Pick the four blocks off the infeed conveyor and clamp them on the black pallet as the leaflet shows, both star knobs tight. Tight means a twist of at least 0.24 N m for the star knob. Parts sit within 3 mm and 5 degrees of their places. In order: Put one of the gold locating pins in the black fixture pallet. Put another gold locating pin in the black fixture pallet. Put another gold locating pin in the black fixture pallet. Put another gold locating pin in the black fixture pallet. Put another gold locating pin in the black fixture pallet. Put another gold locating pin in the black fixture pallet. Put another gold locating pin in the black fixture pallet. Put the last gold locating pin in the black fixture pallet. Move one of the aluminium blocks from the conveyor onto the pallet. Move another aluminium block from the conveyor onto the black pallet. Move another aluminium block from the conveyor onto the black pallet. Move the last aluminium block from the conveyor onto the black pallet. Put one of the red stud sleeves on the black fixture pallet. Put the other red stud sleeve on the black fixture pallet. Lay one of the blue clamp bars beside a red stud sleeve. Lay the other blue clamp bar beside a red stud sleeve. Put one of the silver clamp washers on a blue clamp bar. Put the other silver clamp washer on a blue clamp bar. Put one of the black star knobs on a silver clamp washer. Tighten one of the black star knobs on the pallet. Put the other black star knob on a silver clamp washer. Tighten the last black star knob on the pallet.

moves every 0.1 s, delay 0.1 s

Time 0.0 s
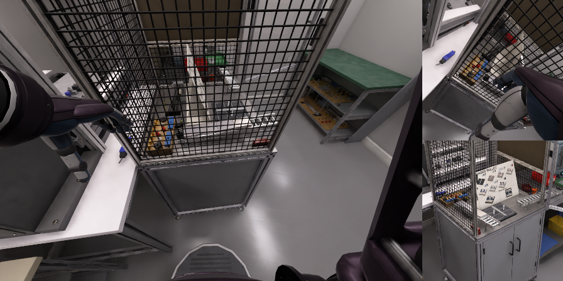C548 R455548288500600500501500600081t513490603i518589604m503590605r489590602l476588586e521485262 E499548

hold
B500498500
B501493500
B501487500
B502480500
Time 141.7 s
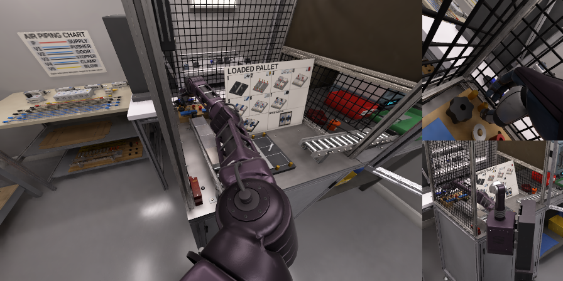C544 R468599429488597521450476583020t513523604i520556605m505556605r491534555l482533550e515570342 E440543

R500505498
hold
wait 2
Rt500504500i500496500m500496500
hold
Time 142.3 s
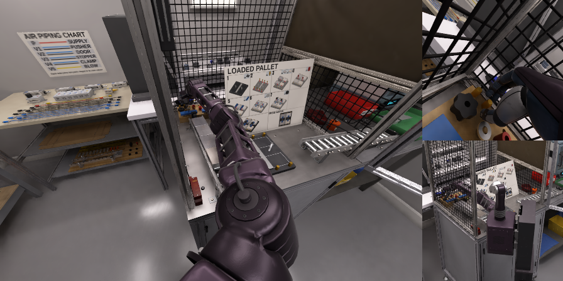C544 R468601429488597521450476583020t513523604i520556605m505556605r491534555l482533550e515571342 E440543

Rt500504500i500496500m500495500
Rt500504500i500496500m500495500
Rt500504500i500496500m500495500
Rt500504500i500496500m500495500
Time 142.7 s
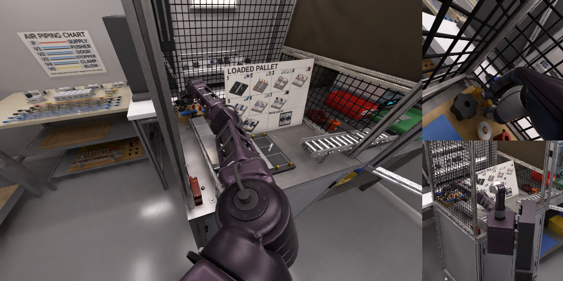C544 R468601429488597521450476583009t513528604i520550605m505549605r491534555l482533550e515571342 E440543

Rt500499500i500496500m500499500
Rt500503499i500499500m500499499
Rt500508497i499498499m500497498r500500499l500500499
Rt501511497m500496498r500500497l501500498
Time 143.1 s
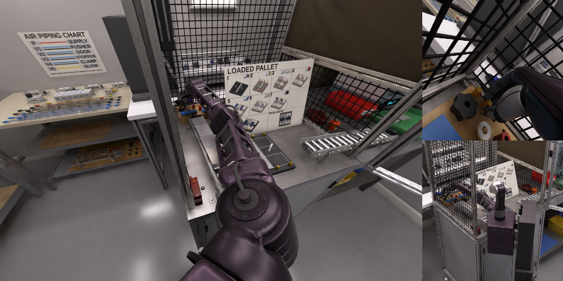C544 R468601429488597521450476583007t513528605i520548606m505548605r491534555l482533550e515571342 E440543

Rt501508498m500497499
Ri499496499m499496499l501500498
Rr500500498l501500498
Rt500507498r500500498
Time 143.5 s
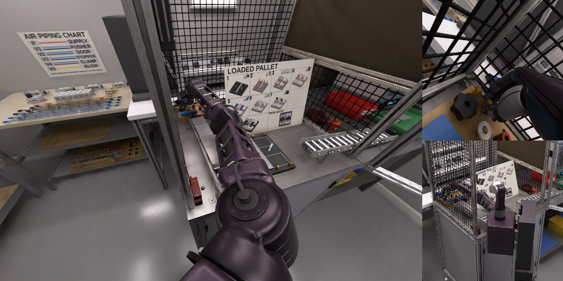C544 R468601429488597521450476583005t513530604i520549605m505548605r491534553l482533548e515571342 E440543

Rr500500498l500500498
R500492498t500505499i500497499m500498499r500500498
R499480497r500501498
R506473491498503499500l500501499
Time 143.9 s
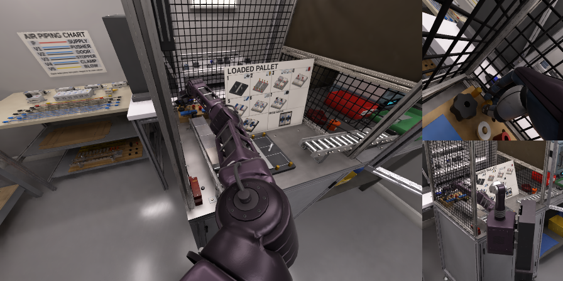C544 R468599429488597521450476583005t513530605i520548605m505547605r491534550l482533546e515570342 E440543

R519474480496508498500t500506498
R530478470495510498500
R533482463495509498500t500507497m500497498e554487495
R530486459495503498500t501508497i499496498m500496498r500501499l500501499
